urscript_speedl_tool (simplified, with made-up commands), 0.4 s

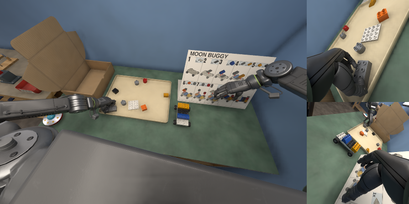R 374 448 292, 0 100 0, -99 0 12, 80, tips 13 -7 104, 18 85 106, 3 85 106, -11 86 102, -23 83 88. L -260 557 290, 0 100 0, -58 0 -81, 17, tips 14 -18 91, 14 -58 91, 5 -37 60, -8 -34 54, -18 -33 49. Camera 577, 0 86 52, 100 0 0

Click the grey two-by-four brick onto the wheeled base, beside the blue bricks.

right: speedl(in_tool([0.000, 0.000, 0.000, 0.00, 0.00, 0.00]), a=5)
right: rq_move(2)
right: set_thumb([0.000, 0.000, 0.000])
right: set_index([0.000, 0.000, 0.000])
right: set_middle([0.000, 0.000, 0.000])
right: set_ring([0.000, 0.000, 0.000])
right: set_little([0.000, 0.000, 0.000])
left: speedl(in_tool([0.007, -0.007, -0.017, 0.00, 0.00, 0.00]), a=5)
left: rq_move(249)
left: set_thumb([0.000, 0.000, 0.000])
left: set_index([0.000, 0.000, 0.000])
left: set_middle([0.000, 0.000, 0.000])
left: set_ring([0.000, 0.000, -0.004])
left: set_little([0.000, 0.000, -0.003])
